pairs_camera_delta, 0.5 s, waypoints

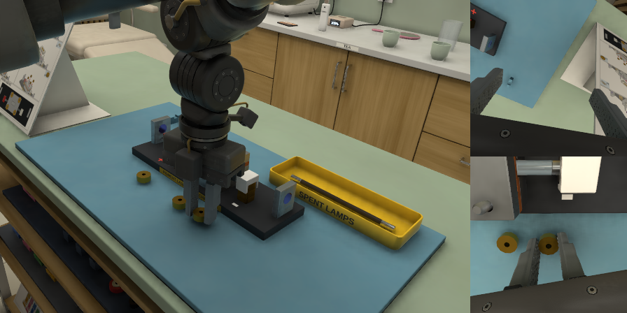R -51 82 631, -7 88 48, 85 31 -43, 24. L -270 -261 778, -7 88 48, -87 -29 40, 110. Camera 1258, 7 -88 -48

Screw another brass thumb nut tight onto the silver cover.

R: position x=+5 y=-44 z=-18 rotation rx=+3.9 ry=-48.8 rz=-26.5 grip=-10 | L: position x=+0 y=+0 z=+0 rotation rx=+0.0 ry=+0.1 rz=+0.0
